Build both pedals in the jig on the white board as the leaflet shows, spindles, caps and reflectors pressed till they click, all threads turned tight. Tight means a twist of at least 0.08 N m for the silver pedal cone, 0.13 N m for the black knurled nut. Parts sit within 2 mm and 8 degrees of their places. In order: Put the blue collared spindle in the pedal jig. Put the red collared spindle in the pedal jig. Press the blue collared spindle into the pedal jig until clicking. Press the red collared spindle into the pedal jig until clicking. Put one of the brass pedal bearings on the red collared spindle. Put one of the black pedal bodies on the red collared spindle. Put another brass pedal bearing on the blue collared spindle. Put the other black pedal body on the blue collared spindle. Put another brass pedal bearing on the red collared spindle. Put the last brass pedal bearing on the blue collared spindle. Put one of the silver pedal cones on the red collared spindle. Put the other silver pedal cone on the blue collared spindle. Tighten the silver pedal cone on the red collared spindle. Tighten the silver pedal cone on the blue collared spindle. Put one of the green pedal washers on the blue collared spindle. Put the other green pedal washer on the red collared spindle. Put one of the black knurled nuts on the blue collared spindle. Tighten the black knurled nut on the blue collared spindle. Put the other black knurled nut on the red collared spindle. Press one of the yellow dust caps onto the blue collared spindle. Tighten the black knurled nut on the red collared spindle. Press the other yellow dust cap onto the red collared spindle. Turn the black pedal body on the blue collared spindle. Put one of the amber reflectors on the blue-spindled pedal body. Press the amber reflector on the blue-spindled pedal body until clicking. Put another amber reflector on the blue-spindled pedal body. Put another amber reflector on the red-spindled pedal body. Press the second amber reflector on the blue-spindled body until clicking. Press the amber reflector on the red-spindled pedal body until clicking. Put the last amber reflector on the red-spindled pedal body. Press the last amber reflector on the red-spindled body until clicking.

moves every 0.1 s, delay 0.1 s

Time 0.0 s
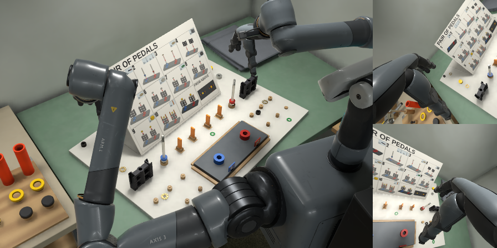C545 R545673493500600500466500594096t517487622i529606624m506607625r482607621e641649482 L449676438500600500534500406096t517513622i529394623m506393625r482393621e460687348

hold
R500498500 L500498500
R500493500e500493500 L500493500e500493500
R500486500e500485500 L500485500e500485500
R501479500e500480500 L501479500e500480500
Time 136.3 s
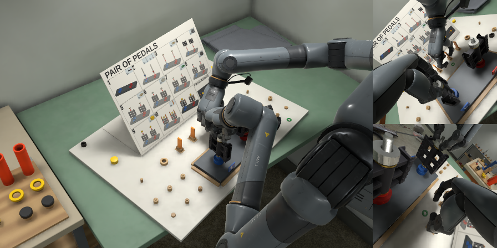C545 R525745498501600500447500415015t517524608i526568609m506544575r487540567e621681510 L530721464501600502550501414013t519470623i525438625m506442623r486457556e531706359

R500519500 L500499501t500501500i500499500m500499500
R500521500 Lt500501500i500499500m500498500
R500519500 L500498501t500501500i500498500m500497500
R501514500 L500497500t500501500i500497500m500497500
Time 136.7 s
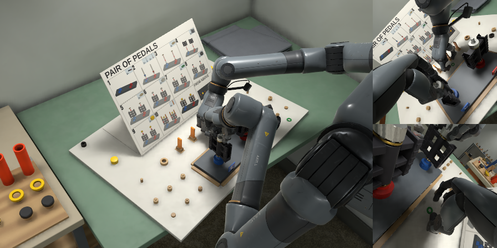C545 R525752498501600499447500415015t517524608i526568609m506544575r487540567e619683508 L530720465502600502550501413018t520473624i525436625m506441623r486457556e531706359

R501510500 L499490500t499503499i500495499m500492500r500501503
L496476500500498501500t498503500m500493501r500502506
L487472501500497501500t498501500i500498500r500502507
L468487503500498501500r500501506
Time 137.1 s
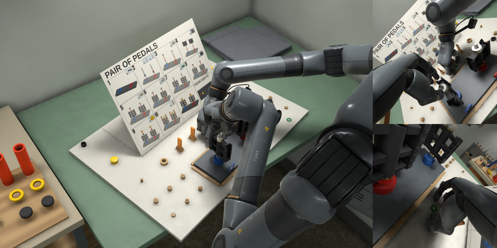C545 R526756498501600500447500415015t517524608i526568609m506544575r487540567e618685506 L529713465501600502551501414027t518476624i525432624m506433624r487459560e530706361

L452504503500498500500t499499500r500501504
L445511502500498500500r500500503
Ri500501500 L446513502500498500500r500500502
L446513503500498500500
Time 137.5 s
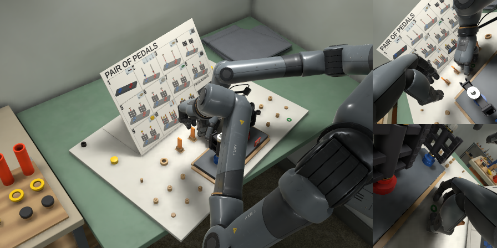C545 R525756498501600500447500415015t518524608i526568609m506544575r487540567e618685506 L509715466500600501553501416026t517475624i525432625m506433624r487460566e525703362

Rt499500500 L447513503500498501500
L447513503500498501500
L446514502500498500500
L447513502501498500500
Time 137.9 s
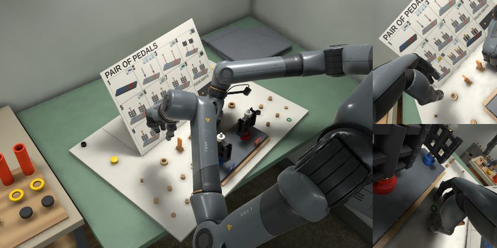C545 R526756498501600500447500415015t517524608i526568609m506544575r487540567e618685506 L486721468500600500556500417026t517475624i525432625m506433624r487460567e520699363

L447513503501498501500
L447514503500497501500
L448514503
L447513503500498501500
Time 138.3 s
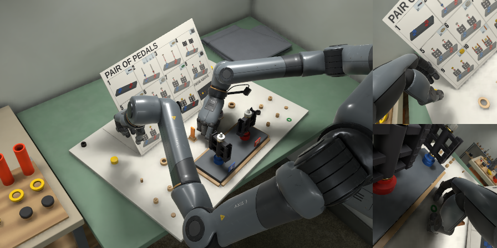C545 R525756498501600500447500415015t517524608i526568609m506544575r487540567e618685506 L463727470500600500558500419026t517475624i525432625m506433624r487460567e515695368

L447514503501498501500
L452517503501498500500
L462520502500497501500
L479524502
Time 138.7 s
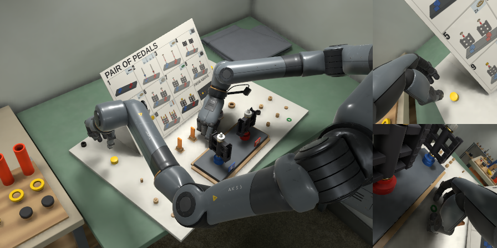C545 R525756498501600500447500415015t517524608i526568609m506544575r487540567e618685506 L441734471501600501561500421026t517475624i525432625m506433624r487460567e509687379

Rt500501500 L493523501500498501500
Ri500499500 L500513500
hold
hold
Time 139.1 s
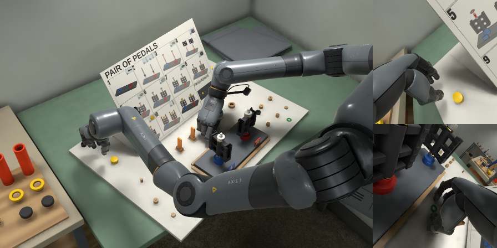C545 R525756498501600500447500415014t517525608i526568609m506544575r487540567e618685506 L437741472500600501563500422026t517475624i525432625m506433624r487460567e510686384

hold
Rt500504500i499496500
hold
Rt500504500i499495500
Ri499495500
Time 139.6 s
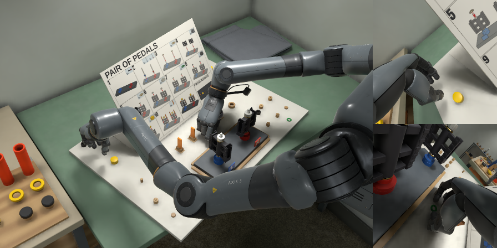C545 R525756498501600500447500415010t517527608i526565609m506544575r487540567e618685506 L437741472500600501563500422026t517475624i525432625m506433624r487460567e510686384

Rt500502500i499495500 L500500500
Rt500502500i499495500
Rt500503500i499495500
Ri499495500
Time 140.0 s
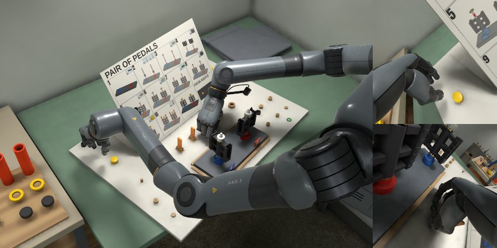C545 R525756498501600500447500415004t517530608i525559609m506544575r487540567e618685506 L437741472500600500563500422026t517475624i525432625m506433624r487460567e510686384

Rt500499500i500499500
Rt501502499i500498498m500500499r500500499
R500500500t501503498i500497497m500500497r500500497
R500496500t501505498i500495497
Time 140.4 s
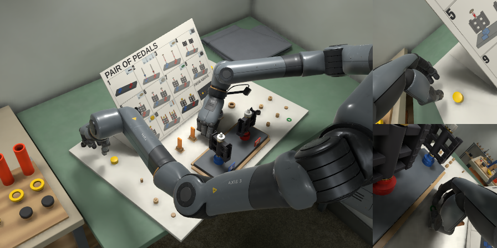C545 R525756498501600500447500415003t517530608i525557609m506544574r487540566e618685506 L437741472500600501563500422026t517475624i525432625m506433624r487460567e510686384

R499490500i500495498m500500497r500500497
R499485500m500500497r500500497
R500480500m500500497r500500497
R501475500
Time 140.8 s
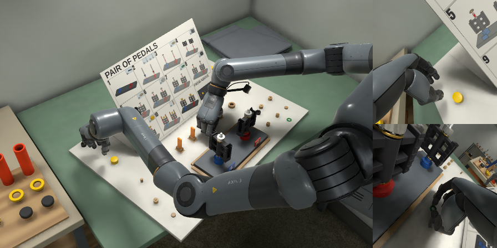C545 R525752498501600500447500415003t517530608i525557609m506544571r487540562e619684507 L437741472500600500563500422026t517475624i525432625m506433624r487460567e510686384

R500476500m500500497r500501498
R500486500
hold
Rm500501498r500501498
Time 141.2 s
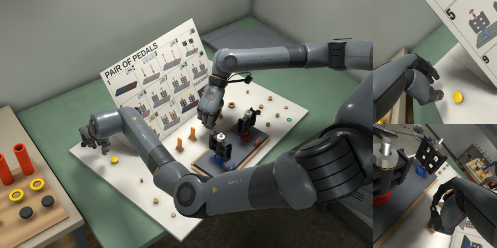C545 R525743498501600500447500415003t517530608i525557609m506544567r487541560e621681510 L437741472500600500563500422026t517475624i525432625m506433624r487460567e510686384

hold
R500496500500503500500
R500486500500509500500
R501477499500515500500
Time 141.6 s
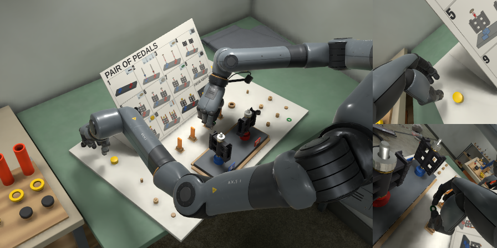C545 R525742498501600500444500417004t517530608i525557609m506545565r487542558e621681510 L437741472500600500563500422026t517475624i525432625m506433624r487460567e510686384

R501473495500517500500
R502474490501517500500e518493508
R502479486501518500500
R502485483500518500500
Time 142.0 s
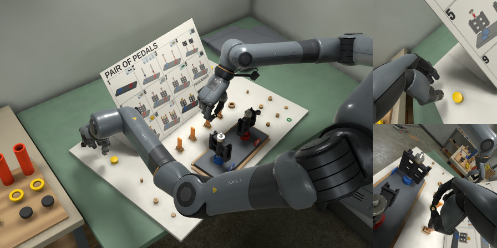C545 R526731496501600501425501433004t517530608i525557609m506545565r487542558e629679513 L437741472500600500563500422026t517475624i525432625m506433624r487460567e510686384

R502487481500517500500
R502487480500517501500
R503487477500517501500
R504487475501517500500
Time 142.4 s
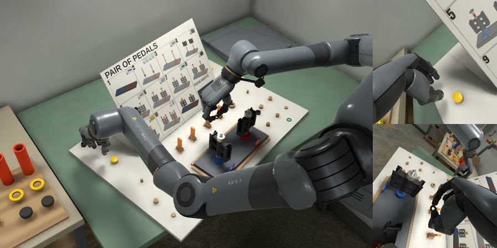C545 R526725488500600501411501455004t517530608i525557609m506545565r487542558e634680513 L437741472500600500563500422026t517475624i525432625m506433624r487460567e510686384

R503487474501517500500
R502487474500518500500
R503487474500518500500
R503488475501517500500
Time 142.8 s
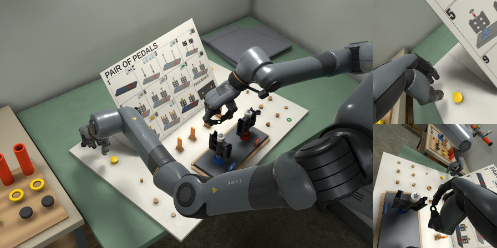C545 R527719477501600502402501480004t517530608i525557609m506545565r487542558e635685510 L437741472500600500563500422026t517475624i525432625m506433624r487460567e510686384

R503489477501517500500
R502493481500517500500
R501501486500516500500
R501507491501512500500
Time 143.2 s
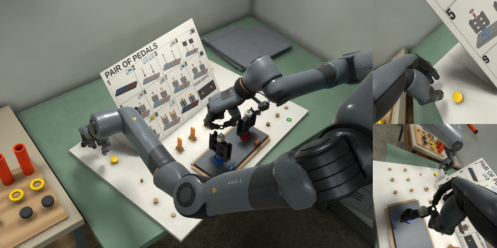C545 R528716468501600502400500506004t517530608i525557609m506545565r487542558e631690505 L437741472500600500563500422026t517475624i525432625m506433624r487460567e510686384

R501506496501506500500
hold
hold
hold
R500500500501500500500
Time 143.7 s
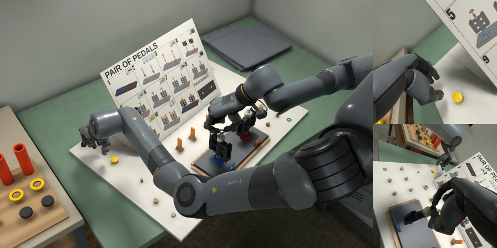C545 R529718466501600503401500514004t517530608i525557609m506545565r487542558e630693502 L437741472500600500563500422026t517475624i525432625m506433624r487460567e510686384

R499501500502500499500
R499503500
R500504500
R501506500
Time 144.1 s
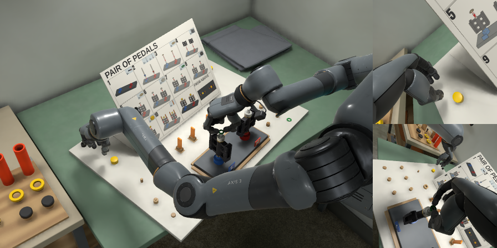C545 R528719466502600505401501514004t517530608i525557609m506545565r487542558e629693502 L437741472500600500563500422026t517475624i525432625m506433624r487460567e510686384

R501507500
R500508500
R500508499
R500505499
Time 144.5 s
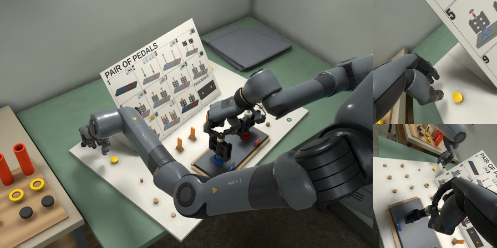C545 R529722466502600505401501514004t517530608i525557609m506545565r487542558e630694501 L437741472500600500563500422026t517475624i525432625m506433624r487460567e510686384

hold
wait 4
R501499501
hold
hold
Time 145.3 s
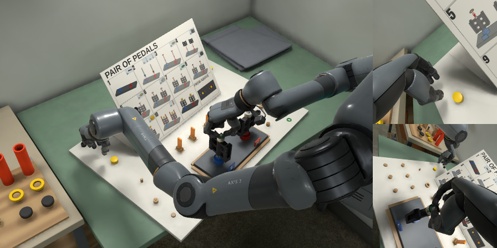C545 R529722466502600505401501514004t517530608i525557609m506545565r487542558e630694501 L437741472500600500563500422026t517475624i525432625m506433624r487460567e510686384

R500500500
hold
Rt501502499i500498499
R500499500t500501500i500500501
Rt500499500i500501500
R500498500t500498500i500502500
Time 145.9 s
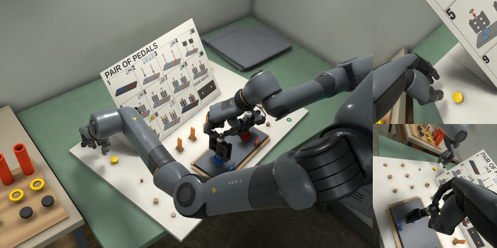C545 R529722466502600505401501514004t517530608i525557610m506545565r487542558e630694501 L437741472500600500563500422026t517475624i525432625m506433624r487460567e510686384

R500497500t500497500i500503499m500500501
R500496500t500492500i501510499m500499505r500499504
R500488500501498500500t500494500m500499507r500499505
R501473499501494500500t500498500m500499507r500499506
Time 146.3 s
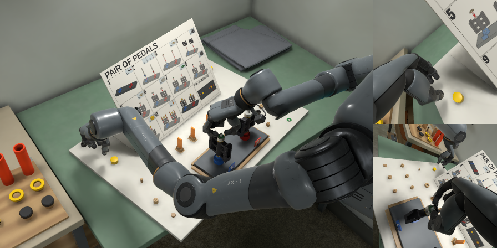C545 R529721466502600505401501514010t517527608i525561609m506544567r487542559e630694501 L437741472500600500563500422026t517475624i525432625m506433624r487460567e510686384

R509466505501491501500r500499505
R523472516501489501500m500500503e525481519
R535486524500491501500r500500502
R542500529500494500500
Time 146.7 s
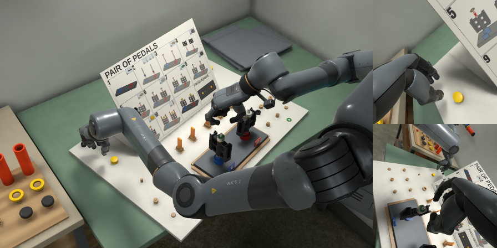C545 R533709469500600507400500502014t517525608i526568609m506543574r487540566e633688507 L437741471500600501563500422026t517475624i525432625m506433624r487460567e510686384

R540509527500496500500
R533510522500497500500
R527509518500497499500e539509482
R524508516500498500500e528552445
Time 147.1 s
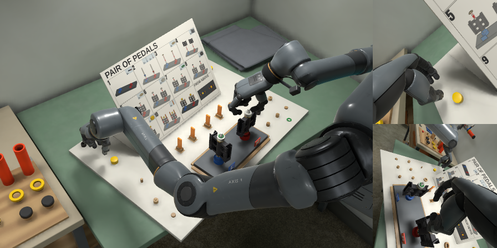C545 R550711480499600507400499495014t517525608i526568609m506543575r487540566e657681509 L438741472500600500562500422026t517475624i525432625m506433624r487460567e510686384

R525509518500498500500e515575412
R528509520e500566401
R530510521501499499500e489546408
R534513524501498499500e489528423
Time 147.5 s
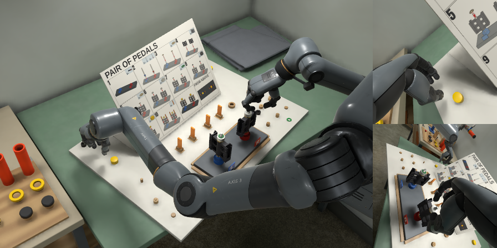C545 R561715488498600506400499491014t517525608i526568609m506543575r487540566e664706478 L437741472500600501563500422026t517475624i525432625m506433624r487460567e510686384

R539517528501496499500e501510450
R540520531501495499500e515498476
R539522532501494500500e521494491
R536526533501492500500e519493499
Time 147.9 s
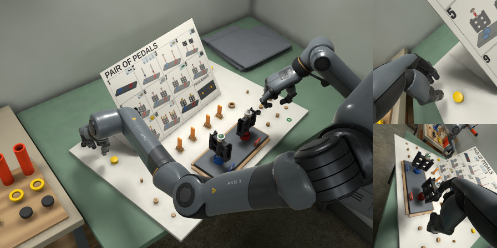C545 R577722499498600507401499485014t517525608i526568609m506543575r487540566e665712455 L437741471500600501563500422026t517475624i525432625m506433624r487460567e510686384

R532529532501490501500e515493504
R527532529501489501500e512494507
R522534524502489501500e509495508
R513531515502490501500e505497506
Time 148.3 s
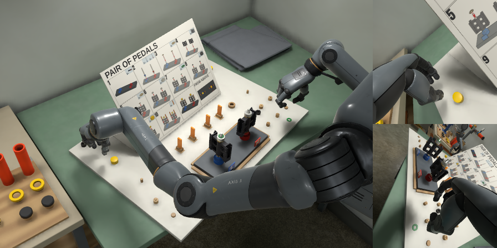C545 R591734512496600507404498471014t517525608i526568609m506543575r487540566e672709455 L437741472500600501563500422026t517475624i525432625m506433624r487460567e510686384

R506526506501491500500e501499504
R501515501
hold
R500500499
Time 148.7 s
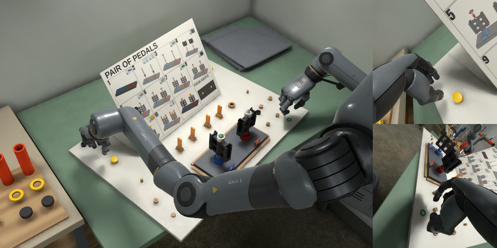C545 R595745516494599508409498460014t517525608i526568609m506543575r487540566e673708458 L437741472500600500563500422026t517475624i525432625m506433624r487460567e510686384

hold
R500501500
R500509500501500501500
R500517500
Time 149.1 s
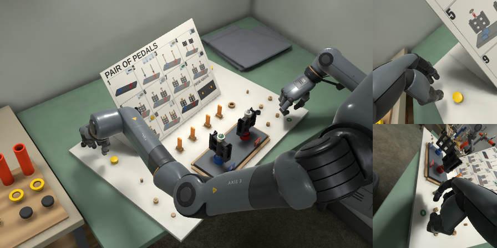C545 R595745516494599508408498460014t517525608i526568609m506543575r487540566e673708457 L437741472500600500563500422026t517475624i525432625m506433624r487460567e510686384

R501520500
R500519500
R500516500
R500511500
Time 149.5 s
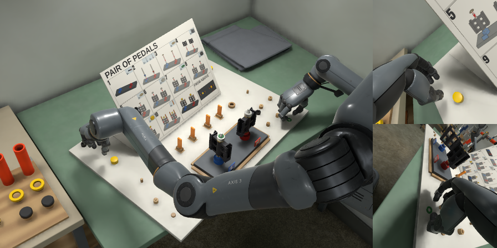C545 R595753516493599509409498460014t517525608i526568609m506543575r487540566e673708456 L437741472500600500563500422026t517475624i525432625m506433624r487460567e510686384

R500506499
hold
hold
Rt501500500
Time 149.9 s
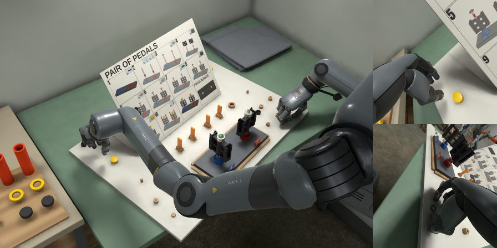C545 R595756516493599509409498460014t517525607i526568609m506543575r487540566e673708456 L437741472500600500563500422026t517475624i525432625m506433624r487460567e510686384

Rt501503500i500498500
Rt501505500i500495500
hold
Ri499495500
Rt500502500i500495500
Rt500502500i500495500
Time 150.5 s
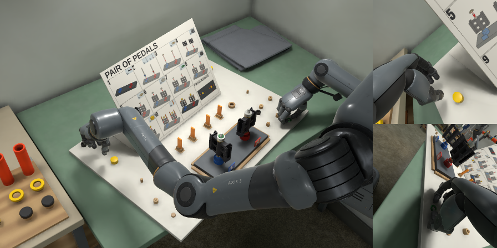C545 R595756516493599509409498460008t517529607i525563609m506543575r487540566e673708455 L437741472500600500563500422026t517475624i525432625m506433624r487460567e510686384

Rt500502500i500495500
Rt500503500i500495500
Rt500499500i500499500
Rt500502499i500498498m500500498r500500498
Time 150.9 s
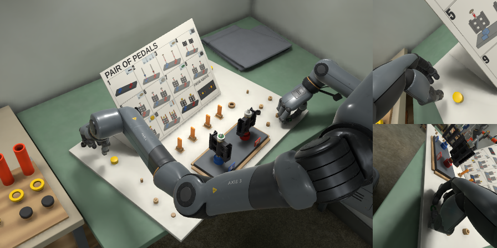C545 R595756516493599509409497460004t517530608i525558610m506543575r487540566e673708455 L437741472500600501563500422026t517475624i525432625m506433624r487460567e510686384

R500501501t501503498i500498497m500500497r500500497
R500497501t501505499i500496498m500500497
R500492501t500504499m500500497r500500497
R500487500m500500497r500500497
